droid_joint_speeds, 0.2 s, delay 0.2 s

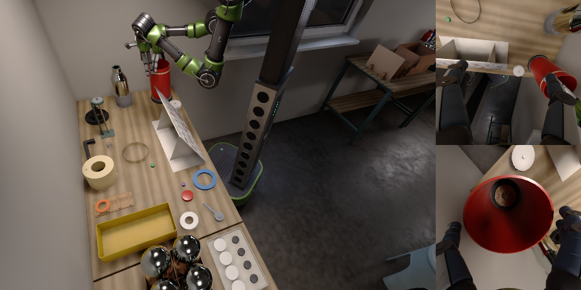R joints -35 38 46 -35 -94 -74, 592 68 247, -3 6 -100, -33 94 6, 126, tips 0 -89 137, 12 87 139, -12 86 139. L joints 19 2 124 31 -98 139, 473 295 390, 0 0 -100, 83 -56 0, 126, tips 0 75 145, 12 -74 147, -12 -74 147. Torso joints 798. Base. Camera -335 1091 1041, 27 -62 -74, -86 -50 11

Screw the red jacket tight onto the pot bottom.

[0.12, -0.11, 0.17, 0.70, 0.83, -2.03, 0.00, 0.000, 0.000, 0.000, 0.000, 0.000, 0.000, 0.000, 0.000, 0.000, 0.00, 0.00, 0.00, 0.00, 0.00, 0.00, 0.00, 0.000, 0.000, 0.000, 0.000, 0.000, 0.000, 0.000, 0.000, 0.000, 0.000, 0.000, 0.000, 0.00]
